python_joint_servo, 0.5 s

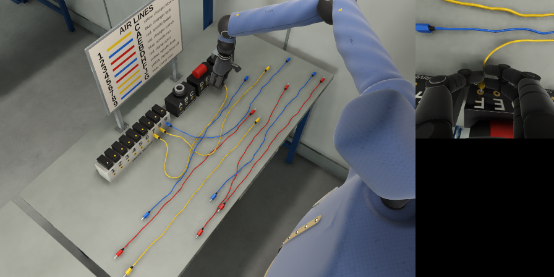R joints 89 49 -122 72 -54 7 19, 862 -552 890, 8 2 -100, -13 99 1, 0, tips 0 -12 158, 15 7 159, -15 10 160. Torso joints 888. Base. Camera 125 410 2230, 36 -42 -83, -76 -65 0
arm.servo_j([1.552, 0.848, -2.125, 1.252, -0.939, 0.130, 0.334])
arm.gripper.move(0.000)
arm.move_thumb(0.000, -0.012, 0.158)
arm.move_index(0.015, 0.007, 0.159)
arm.move_middle(-0.015, 0.010, 0.160)
torso.move(0.888)
base.move(0.000, 0.000, 0.000)

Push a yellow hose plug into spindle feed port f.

arm.servo_j([1.541, 0.827, -2.123, 1.216, -0.937, 0.141, 0.326])
arm.move_thumb(0.000, -0.009, 0.156)
arm.move_index(0.015, 0.005, 0.158)
arm.move_middle(-0.015, 0.005, 0.158)
